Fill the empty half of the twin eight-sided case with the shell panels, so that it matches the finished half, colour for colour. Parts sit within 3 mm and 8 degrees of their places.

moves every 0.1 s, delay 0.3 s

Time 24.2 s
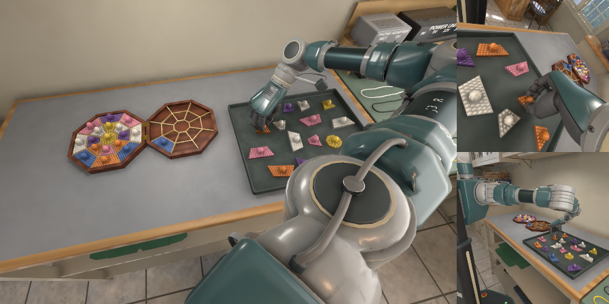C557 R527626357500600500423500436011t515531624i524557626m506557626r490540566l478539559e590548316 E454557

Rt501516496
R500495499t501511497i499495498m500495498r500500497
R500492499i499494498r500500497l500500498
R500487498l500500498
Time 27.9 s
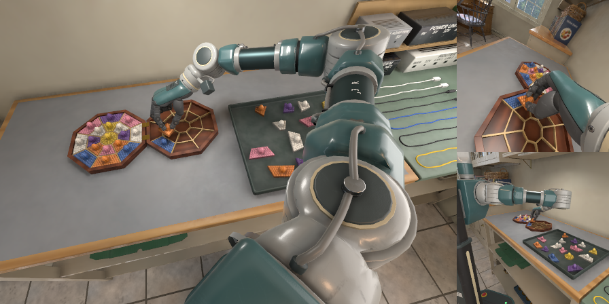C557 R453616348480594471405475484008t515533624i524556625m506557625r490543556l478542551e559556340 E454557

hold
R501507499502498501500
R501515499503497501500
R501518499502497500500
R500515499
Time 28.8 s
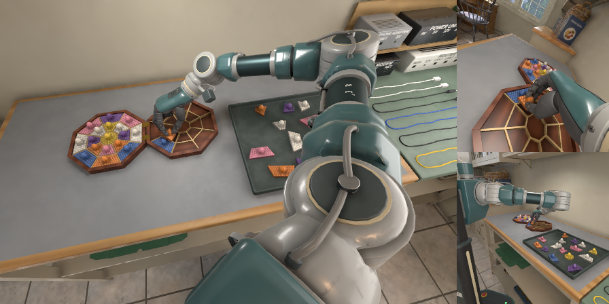C557 R453623348480594473405474481008t516533624i524556625m506557625r490543556l478542551e557559341 E454557

R504500505503500498500
R503500504505500497500
R501500500508500495500
R499502497510500493500
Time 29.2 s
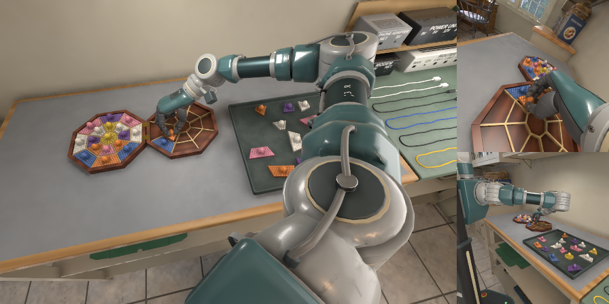C557 R454625350480594473405474480008t516533624i524556625m506557625r490543556l478542551e557559341 E454557

R498502496512500492500t499511497i498494498m500493497e495489503
R498503495513500492500t500513496i498493497
R498503495512500493500t500514496i498492497m500492496
R498503495510500494500
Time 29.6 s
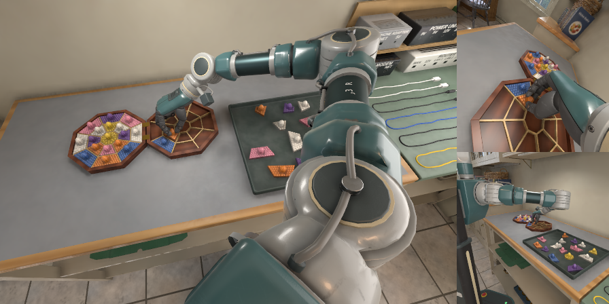C557 R454625351488598484404484478008t516533624i525556625m506557625r490543556l478542551e556558341 E454557

hold
hold
R500500499501500500500
hold
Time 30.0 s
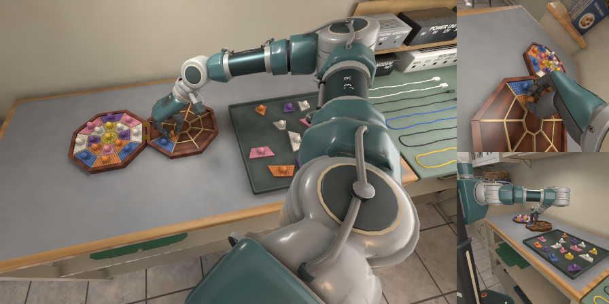C557 R453626350497600499403497476008t516533624i525556625m506557625r490543556l478542551e554554342 E454557

hold
Rt500510497i498494498m499494497
R500499499t500504499i499498499m500498499
Rt500499500i500501500m500501500
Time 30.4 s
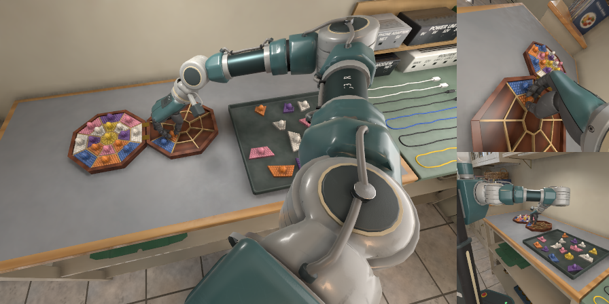C557 R453626350497600500403497476008t516533624i524556625m506557625r490543556l478542551e554554343 E454557

Rt500499500i500501500
R500499498t500498500i500502500m500502500
R500498498t500498500i500502500m500502500
R500495498t500494500i500507500m500508500r500499501l500499501
R500492498t500489500i500513500m500513500r500499502
R500488498t499491500i499512500r500498506l501498505
R502485498t499495500r500499504l501499503
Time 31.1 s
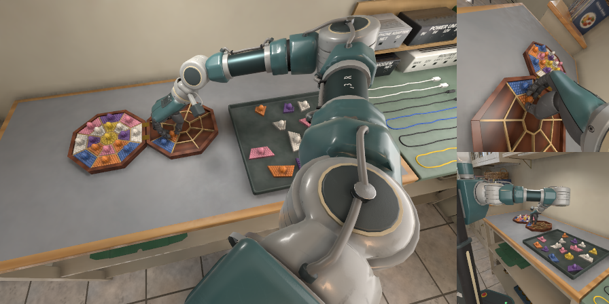C557 R453626349497600500403497476014t516530624i525559625m506560625r490543556l478542551e554553342 E454557

R510482496500497499500l501499506
R521482493500493499500r500498503
R535485491500489499500r500498503l500499504
R545490489500486499500r500499503l500500502
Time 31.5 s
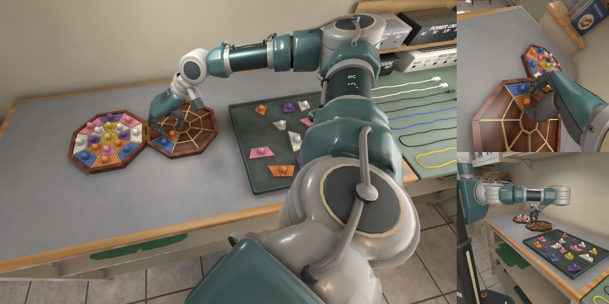C557 R454621349497600500403497476036t515521624i524572625m506572625r490541561l478540555e555552342 E454557

R553494487500484499500r500500502
R556496486500483499500
R558496485500482499500r500501501
R559497485500481499500r500501501
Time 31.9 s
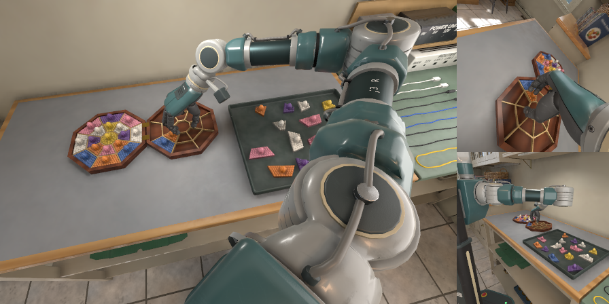C557 R469616346498600500408498461036t515521624i524572625m506573625r490539564l478539559e566551337 E454557

R559498486500481498500
R559499486500481498500e529499471
R559500486500482498500
R559501485499482499500
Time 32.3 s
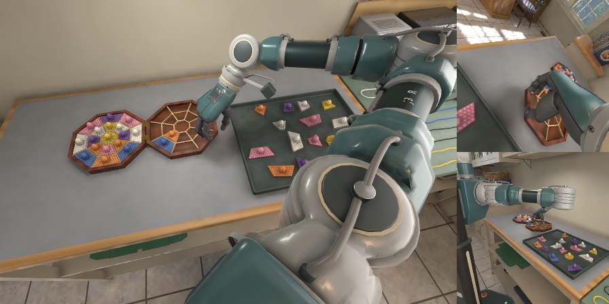C557 R492614341498600501421499439036t515521624i524572625m506573625r490540565l478539559e581550326 E454557

R559502485499481499500
R559503486500481499500
R559503486500482498500
R559504486500482498500e519505468
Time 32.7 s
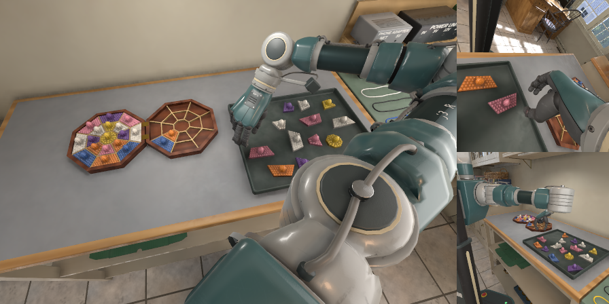C557 R516613335499600500439499421036t515521624i524572625m506573625r490540566l478539559e592549314 E454557

R559505486500481499500e516507468
R559506487500481499500e515503467
R560506486500482498500
R557506486500482498500e509486473
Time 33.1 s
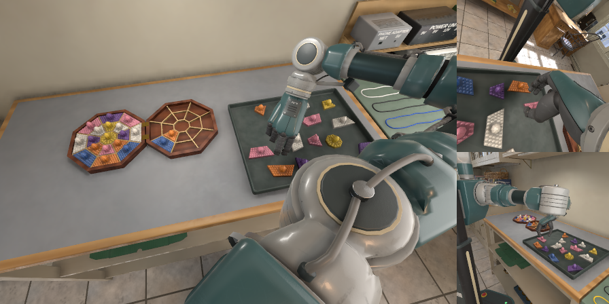C557 R540615330499600500461500408036t515521624i524572625m506573625r490540566l478539559e601548301 E454557

R550506488500484499500e505481480
R542505491500487499500
R531504494500490499500
R521502495500493499500
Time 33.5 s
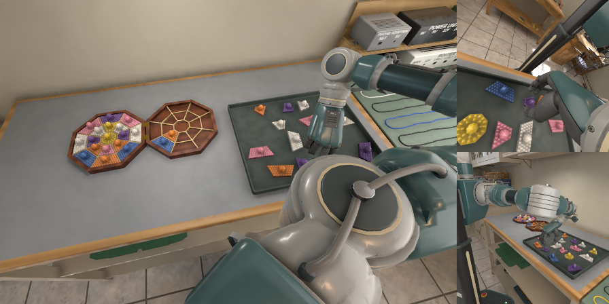C557 R563618325499600500486500401036t515521624i524572625m506573625r490540566l478539559e605547287 E454557

R512502497499496499500
R506501498
R501500499500499499500
hold
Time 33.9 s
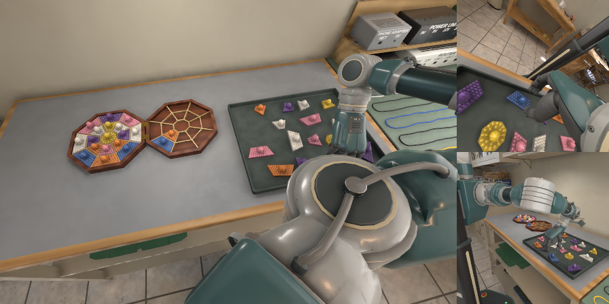C557 R575618322499600500498500400036t515521624i524572625m506573625r490540566l478539559e607542281 E454557

hold
hold
hold
hold
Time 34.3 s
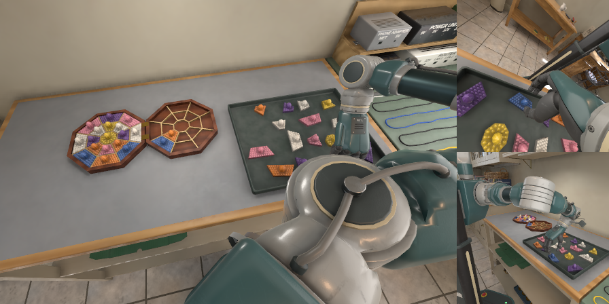C557 R576619322500600500499500400036t515521624i524572625m506573625r490540566l478539559e607541281 E454557

R498500501
hold
R498500501
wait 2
R498505500t500502500i500497500m500497500
R498511500t500504500i500495500m500495500
R498515501i500495500m500495500
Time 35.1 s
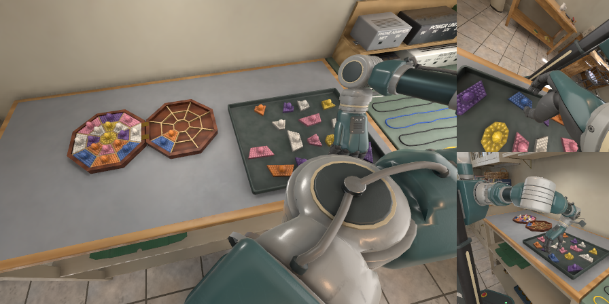C557 R576619322500600500499500400036t515521624i524572625m506573625r490540566l478539559e607541281 E454557

R498516500t500504500i500495500m500495500
R498512500t500503500i500495500m500495500
R499507499t500503500i500495500m500495500
R499502499t500503500i500495500m500495500
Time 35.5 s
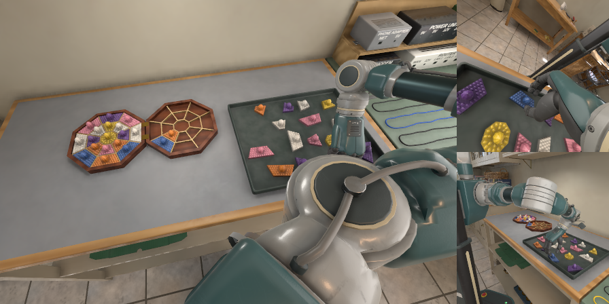C557 R575623323500600500499500400029t515524624i524568625m506568625r490540566l478539559e606542283 E454557

Rt500503500i500495500m500495500
Rt500504500i500495500m500495500
Ri500494500m500495500
Rt500504501i500499500m500495500
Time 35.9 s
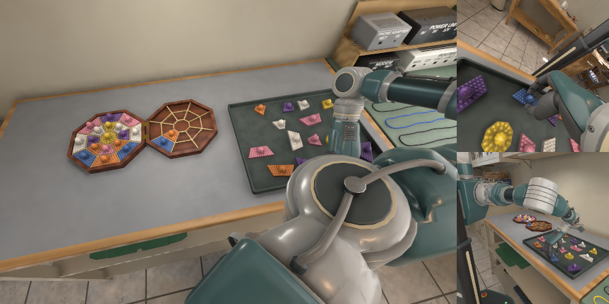C557 R575626322500600500499500400020t515528624i524562626m506562625r490540566l478539559e606542285 E454557

R499500501t500504500m500494499
Rt500505500m500497500
Rt500504499i499495499m500498499
R499499500t501509497i499492497m500495497r500500498l501500498
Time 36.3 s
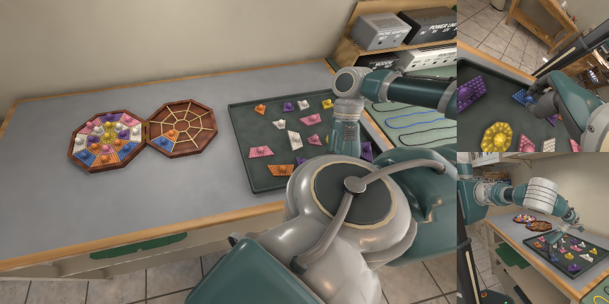C557 R575626322500600500499500400012t515531624i524559626m506557626r490540566l478539559e606542285 E454557

R499498500t501515495i498488497m499492496r500500497
R499496499i498490497l501500497
R499492499m499494497r500500497
R499487499t502516495r500500497l501500498
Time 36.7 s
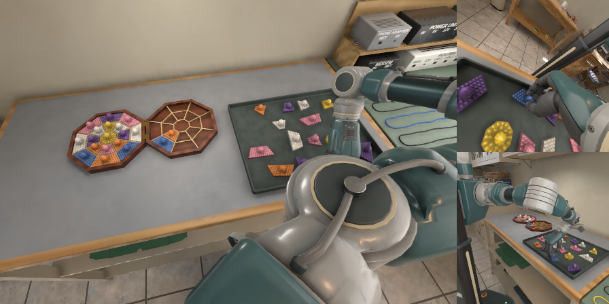C557 R575626323500600500499500400009t515533625i524558626m506555626r490540565l479539559e606542285 E454557

R499483499l500500498e502501494
R499482499r500500497l500500498e502500494
R499483500t502516494i498491496l500500498e500494498
R499489500t502517494r500501497l500501498e498488502
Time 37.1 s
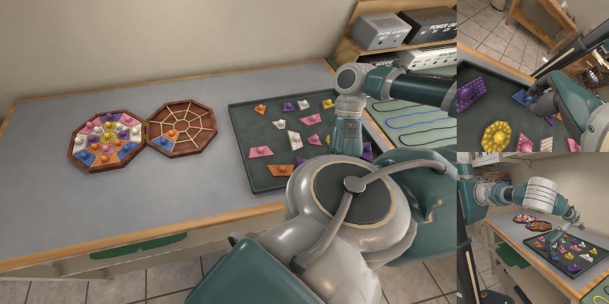C557 R575623323500600500499500400007t515533624i524557626m506554625r490540562l479539556e606542284 E454557

R499493500i498490496m500494497l500501498e498490503
Rl500501498e499495502
hold
Rr500501499l500501499
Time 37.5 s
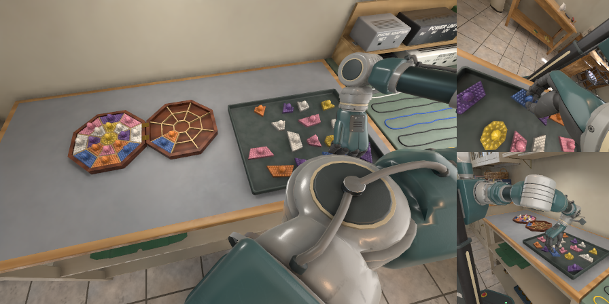C557 R575617323500600500499500400007t515534624i524558626m506554625r490540559l479540553e606540282 E454557

hold
R498500499500501500500
R494499500500503500500r499501499
R489498502500506500500
R482497505500510500500
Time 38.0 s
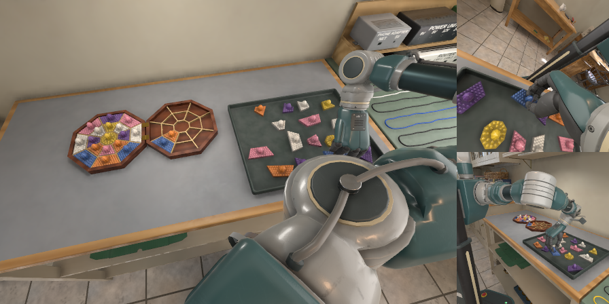C557 R575617323500600500499500400007t515534624i524558626m506554625r490541557l478541551e606539282 E454557

R477497506500513500500
R471496507500517500500
R467495508500519500500
R464495509500521500500
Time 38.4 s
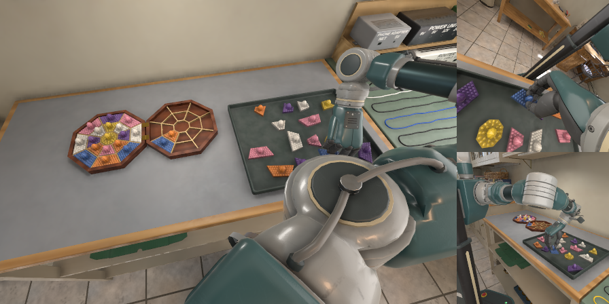C557 R570616324500600500489500401007t515534624i524558626m506554625r490542556l478542551e606539283 E454557

R464496509500521501500
R464496509500521501500
R464496509500520500500
R464496508500520499500
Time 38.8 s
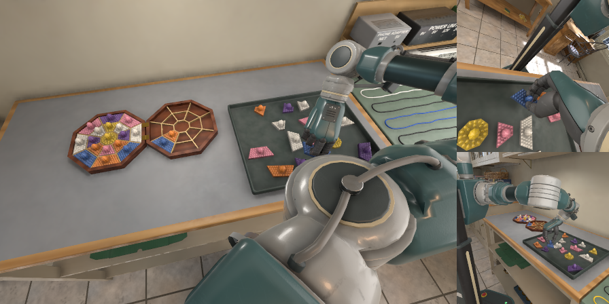C557 R557614327501600500462500407007t515534624i524558626m506554625r490542556l478542551e605541288 E454557

R464497508499521499500
R465498509499521498500e496506512
R465498509499520497500
R465498509499520496500
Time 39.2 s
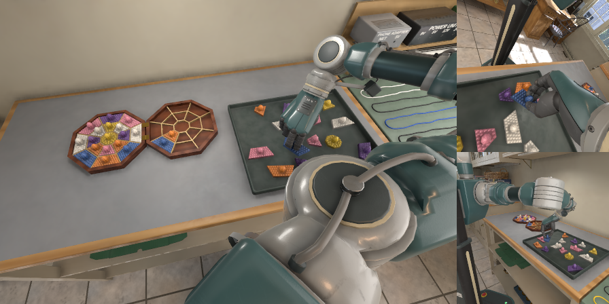C557 R543613331502600499438500422007t515534624i524558626m506554625r490542556l478542551e603542293 E454557

R465498508498520496500
R466499508498520495500
R466500508499520494500
R465501508499520494500
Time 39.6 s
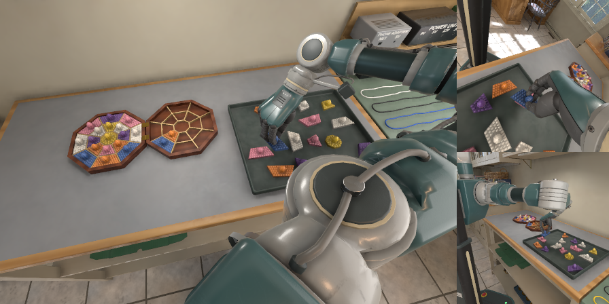C557 R529612335506600496418503443007t515534624i524558626m506554625r490542556l478542551e601543299 E454557

R465501508499520494500
R466501509499520493500
R466501508500520493500
R465501508500520493500
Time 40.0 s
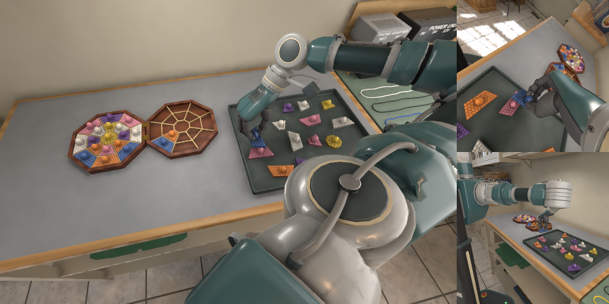C557 R515613338513599491406509468007t515534624i524558626m506554625r490542556l478542551e596544307 E454557

R465502508501519493500
R466503508501519493500
R466503508502520493500
R465503508503520493500
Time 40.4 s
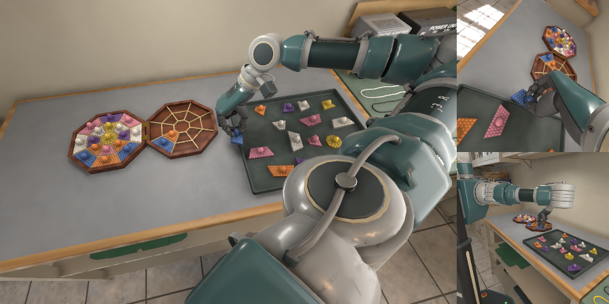C557 R502613342520597485402519495007t515534624i524558626m506554625r490542556l478542551e589546318 E454557

R465502508504519494500
R470502506503517495500
R476502505503515497500
R482501503503511498500
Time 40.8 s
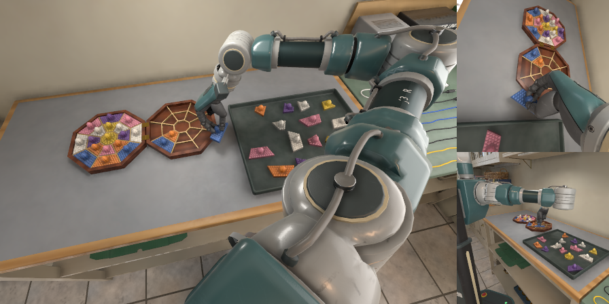C557 R488615346526595482407529521007t515534624i524558626m506554625r490542556l478542551e579551328 E454557

R488501501503507498500
R493500500502504499500
R496500500
hold
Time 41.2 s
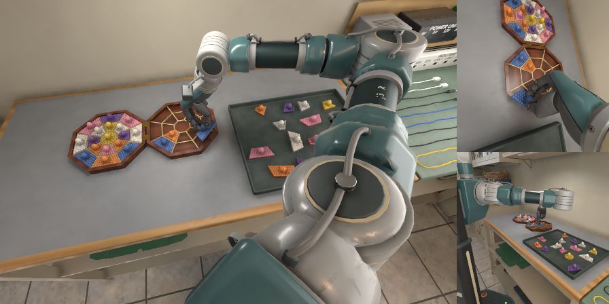C557 R479616348526594481414532540007t515534624i524558626m506554625r490542556l478542551e569554335 E454557

R500499498500500500500
Ri497489496m500495498r500501500
hold
hold
hold
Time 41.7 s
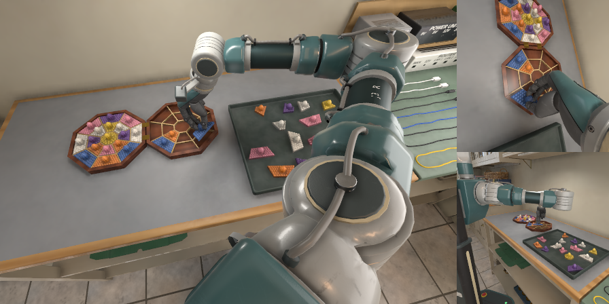C557 R477616349527595481415532542007t515534624i524558626m506554625r490542556l478542551e567555336 E454557

hold
R501500498
hold
hold
hold
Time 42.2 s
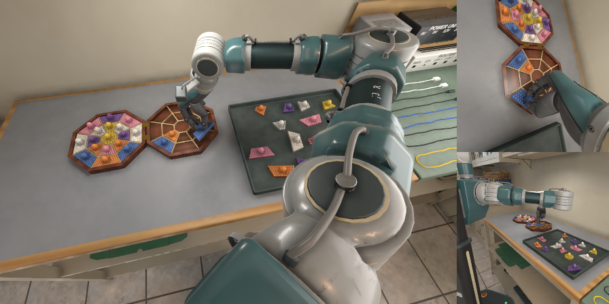C557 R478616348527594481415532542007t515534624i524558626m506554625r490543556l478542551e567555336 E454557

R500506499
R500514499500499501500
R500518499
R500516499
R500511499
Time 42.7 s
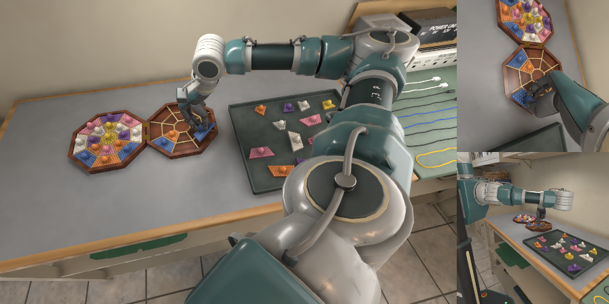C557 R478618348527594481415532542007t515534624i524558626m506554625r490543556l478542551e567555336 E454557

R500506499
R498502500
R496501501e498498502
R496500501
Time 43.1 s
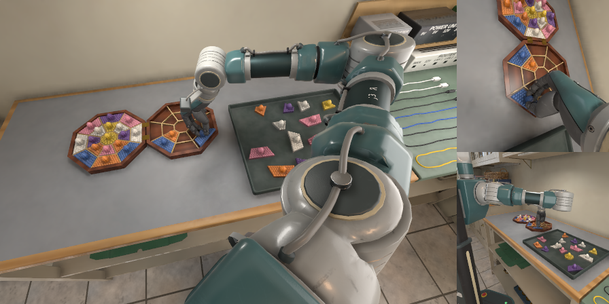C557 R478624348526595481415532541007t515534624i524558626m506554625r490543556l478542551e567557336 E454557

R496500501501500502500
R499500499504500506500
R503501498507500511500
R505501497509500514500
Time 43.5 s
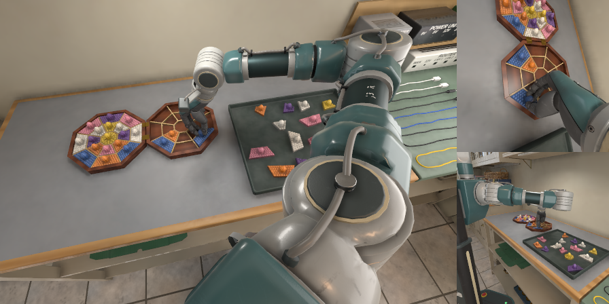C557 R477624349526595481415531541007t515534624i524558626m506554625r490543556l478542551e566556337 E454557

R505502496510500515500
R505503496510500515500
R505503495509500514500
R504502496
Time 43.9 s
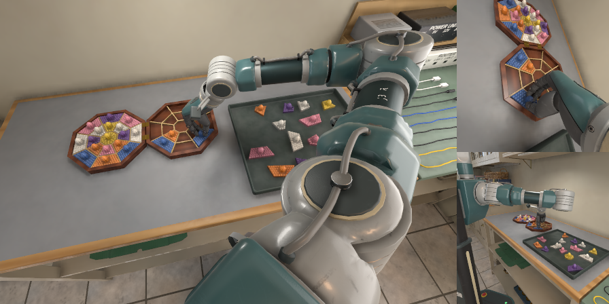C557 R477625349511599491411514543007t515533624i524558626m506554625r490543556l478542551e572555333 E454557

R502500497502500503500
hold
hold
Rt502512496i499491497m500496498
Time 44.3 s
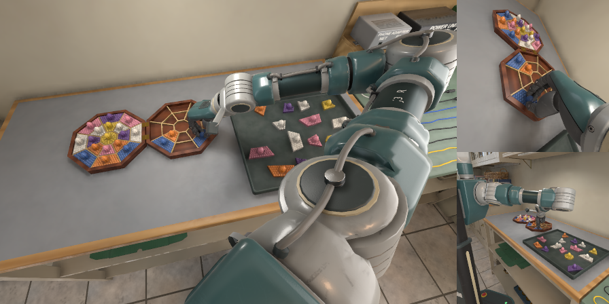C557 R478626348496600500410496544007t515534624i524558626m506554625r490543556l478542551e580552328 E454557

R500499499t501504499i500497499m500498499
Rt500499500i500501500m500501500
Rt500498500i499501500m500501500
R500499498t500498500i499501500m500502500
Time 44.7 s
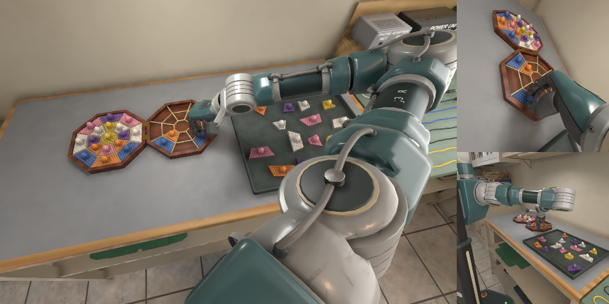C557 R478626348495600501410496544007t515534624i524558626m506555625r490543556l478542551e580552327 E454557

R500498498t500497500i499502500m500502500
R500495498t500493500i500506499m500507499r500499501l500499501
R500492499t500485500i500511498m500516499r500500503l500499504
R500488499t500486500i500511499r500499504l500499503
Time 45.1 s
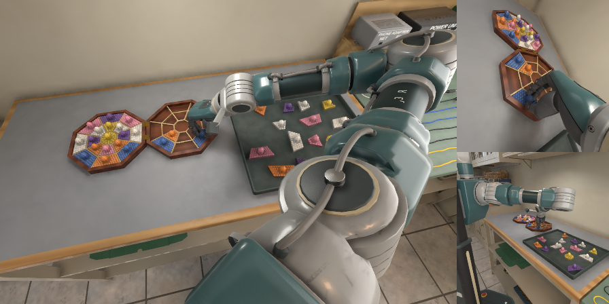C557 R478626348495600501410496544011t515533624i524561626m506557626r490543556l478542551e580552327 E454557

R501485499t500494500i500507500m500509500r500497505l501499505
R509483499r500498506l501499504
R520483501t500502501l501499504
R533485503500501499500i500499500r500501503
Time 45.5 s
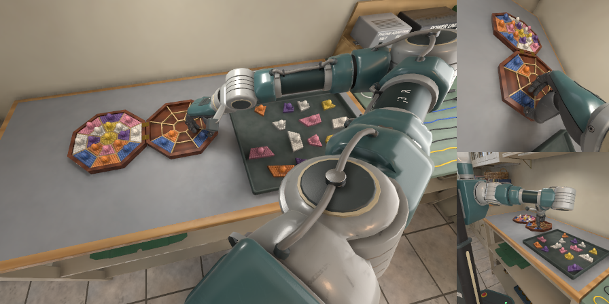C557 R478622348495600501410496544037t515519624i524572625m506571625r490542560l478540554e581551327 E454557

R542489504r500500502
R550493505499501499500l500500501
R554495506500501499500e526481460
R555496507500501498500e525483459
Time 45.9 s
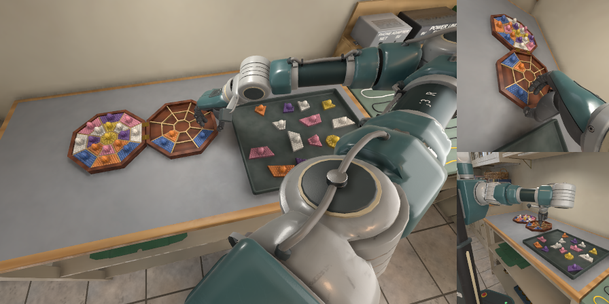C557 R488616350496600501411496545037t515521625i524573625m506572625r490540565l479539559e587547320 E454557

R555497506500501498500e520486461
R555498506e517489462
R555499506500501498500e515495464
R555499507
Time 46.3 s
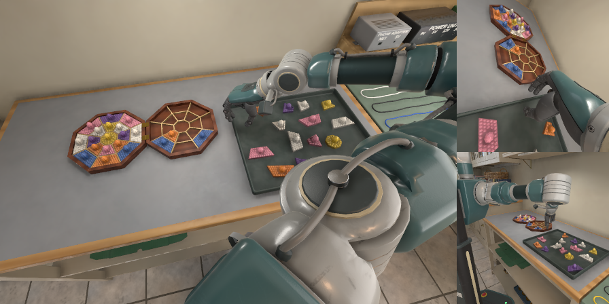C557 R509614353498600500411498546036t515521625i524572625m506572625r490540566l478539560e598539305 E454557

R555500507499501499500
R555502507499501499500
R555502506500501499500
R554503506
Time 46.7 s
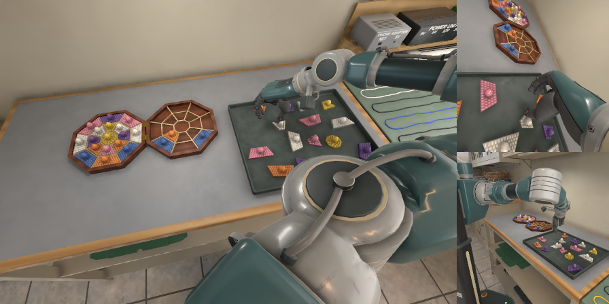C557 R532614356499600500412499547036t515521625i524572625m506572625r490540566l478539560e604536290 E454557

R554504506500501499500
R555505507
R555505507500501499500
R555506507500501500500
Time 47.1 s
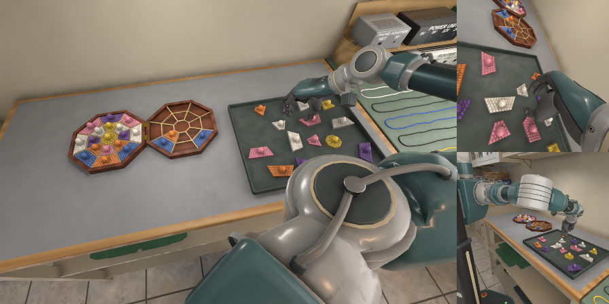C557 R555615359499600500413499548036t515521625i524572625m506572625r490540566l478539560e607540279 E454557

R552506507
R546505506500501499500
R537504505500501499500
R527503503
